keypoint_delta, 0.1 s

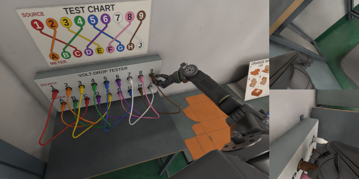R 113 494 553, -93 -5 36, -7 100 -6, 12, tips 10 28 103, 20 51 105, 4 54 105, -8 36 47, -19 36 42. L -234 781 -110, 9 94 -33, 37 -34 -86, 81, tips 13 10 103, 18 -89 104, 3 -90 105, -11 -90 102, -24 -88 86. Base. Head -26 47. Camera 1574, 0 73 68, 100 0 0

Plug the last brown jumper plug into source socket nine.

R496498514499511499500488501t507535481i497483493m500479489r500499501l500500500 L500500500t500500500 B500500500
